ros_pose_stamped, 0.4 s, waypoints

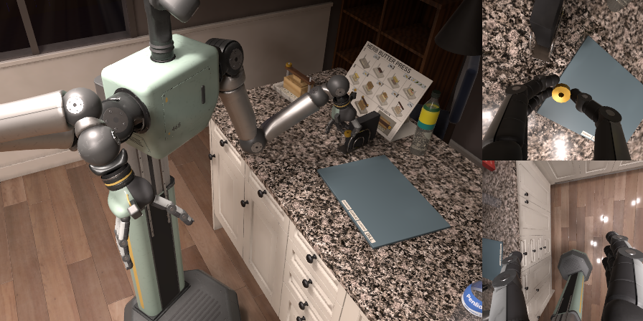R 380 -385 451, 43 8 -90, -38 -89 -26, 126, tips 0 -75 145, 23 74 147, 0 74 147, -23 74 147. L 392 604 161, 19 29 -94, 98 -9 17, 23, tips 0 20 144, 23 -14 145, 0 -22 147, -23 -81 144. Base. Camera 895 -804 1187, -45 63 -63, 81 59 1
right_pose: {position: {x: 0.3800, y: -0.3855, z: 0.4509}, orientation: {x: -0.949, y: 0.221, z: -0.203, w: 0.091}}
right_gripper: {position: 0.1261}
right_thumb: {thumb_x: 0.0000, thumb_y: -0.0753, thumb_z: 0.1451}
right_index: {index_x: 0.0230, index_y: 0.0737, index_z: 0.1467}
right_middle: {middle_x: 0.0000, middle_y: 0.0737, middle_z: 0.1467}
right_ring: {ring_x: -0.0230, ring_y: 0.0737, ring_z: 0.1467}
left_pose: {position: {x: 0.3916, y: 0.6039, z: 0.1606}, orientation: {x: -0.717, y: -0.675, z: -0.170, w: 0.042}}
left_gripper: {position: 0.0234}
left_thumb: {thumb_x: 0.0000, thumb_y: 0.0196, thumb_z: 0.1442}
left_index: {index_x: 0.0230, index_y: -0.0138, index_z: 0.1447}
left_middle: {middle_x: 0.0000, middle_y: -0.0216, middle_z: 0.1470}
left_ring: {ring_x: -0.0230, ring_y: -0.0812, ring_z: 0.1440}
base: {forward: 0.0000, left: 0.0000, turn_left: 0.000}

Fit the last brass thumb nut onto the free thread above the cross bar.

right_pose: {position: {x: 0.3803, y: -0.3859, z: 0.4508}, orientation: {x: -0.949, y: 0.222, z: -0.204, w: 0.091}}
right_index: {index_x: 0.0230, index_y: 0.0736, index_z: 0.1468}
right_middle: {middle_x: 0.0000, middle_y: 0.0736, middle_z: 0.1468}
right_ring: {ring_x: -0.0230, ring_y: 0.0736, ring_z: 0.1468}
left_pose: {position: {x: 0.3186, y: 0.6756, z: 0.1794}, orientation: {x: -0.550, y: -0.806, z: -0.219, w: 0.009}}
left_gripper: {position: 0.0088}
left_thumb: {thumb_x: 0.0000, thumb_y: 0.0147, thumb_z: 0.1429}
left_index: {index_x: 0.0230, index_y: -0.0142, index_z: 0.1445}
left_middle: {middle_x: 0.0000, middle_y: -0.0125, middle_z: 0.1445}
left_ring: {ring_x: -0.0230, ring_y: -0.0809, ring_z: 0.1442}
base: {forward: 0.0003, left: -0.0004, turn_left: 0.000}
